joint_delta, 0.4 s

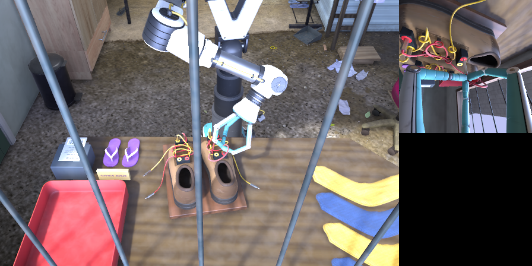R joints 99 17 -116 96 -114 100 -90, 555 -158 951, 35 -61 -71, 89 -1 45, 0, tips 0 -2 166, 4 6 167, -6 4 162. Torso joints 402. Base. Camera 1298 -304 1835, -69 8 -72, 14 99 -2

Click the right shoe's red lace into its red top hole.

R495496499498498499504518t500518487i477483482m516491491 B500500500
